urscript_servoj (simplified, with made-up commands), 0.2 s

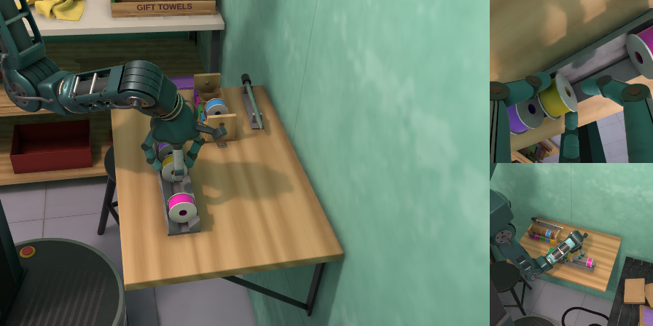R joints 24 9 107 37 -98 122, 439 -87 897, -1 0 -100, -71 -71 0, 47, tips 0 -36 152, 20 11 149, -31 18 152. Torso joints 742. Base. Camera 550 -903 1610, 3 77 -64, 100 3 8
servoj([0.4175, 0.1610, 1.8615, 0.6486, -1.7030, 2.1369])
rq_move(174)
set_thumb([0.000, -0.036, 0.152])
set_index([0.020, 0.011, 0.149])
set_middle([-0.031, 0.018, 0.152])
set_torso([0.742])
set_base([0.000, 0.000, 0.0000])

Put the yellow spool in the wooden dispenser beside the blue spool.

servoj([0.4170, 0.1710, 1.8956, 0.6515, -1.7372, 2.1632])
rq_move(200)
set_thumb([0.000, -0.028, 0.150])
set_index([0.019, 0.011, 0.149])
set_middle([-0.020, 0.011, 0.149])
set_base([0.000, 0.000, -0.0004])
